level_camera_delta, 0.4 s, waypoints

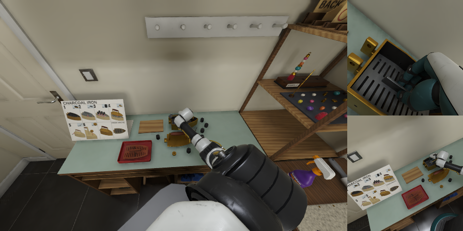R 60 721 632, 1 100 4, -10 -4 99, 0, tips 14 40 124, 23 54 125, 6 53 126, -10 43 56, -22 42 51. Base. Camera 761, 0 72 70, 100 0 0

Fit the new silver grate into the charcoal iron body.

R501501500500500500504t500497500i500504500m500503500r500500500l500500500
